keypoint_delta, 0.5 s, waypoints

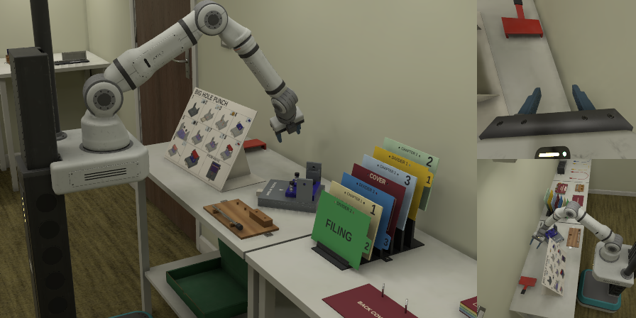R 181 701 2190, 13 75 65, 90 -36 23, 63. Base. Camera 850, 0 34 94, 100 0 0

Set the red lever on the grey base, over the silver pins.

R491491577476523453459506520 B500500500
